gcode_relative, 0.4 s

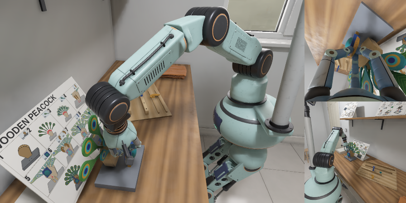R 443 371 140, -1 -37 -93, 100 -1 -1, 1, tips 0 -13 146, 5 3 145, -5 3 145. Base. Camera 312 805 595, 9 -85 -52, -99 -11 2

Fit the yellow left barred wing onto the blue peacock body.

G91 G1 X0.5 Y-1.6 Z-7.3 A0.0 B0.0 C0.0 S4.3
